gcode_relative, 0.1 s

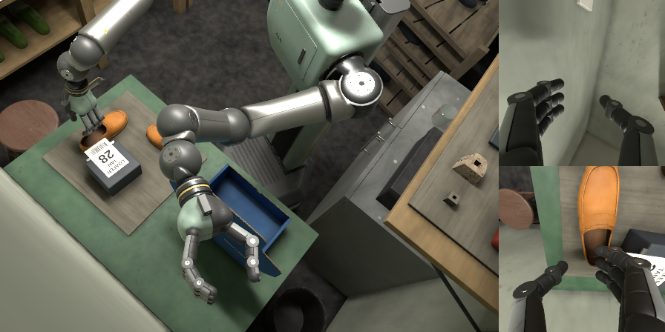R 744 -120 108, 16 10 -98, -54 84 0, 43, tips 0 -31 145, 23 29 146, 0 30 147, -23 29 147. L 620 527 589, 7 99 15, -100 7 -2, 55, tips 0 37 145, 23 -36 147, 0 -36 147, -23 -36 147. Base. Camera 721 557 1197, -32 -29 -90, -88 45 17

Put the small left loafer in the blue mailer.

T1 G91 G1 X0.0 Y0.0 Z0.0 A0.0 B0.0 C0.0 S42.3
T2 G91 G1 X0.0 Y0.0 Z0.0 A0.0 B0.0 C0.0 S55.2
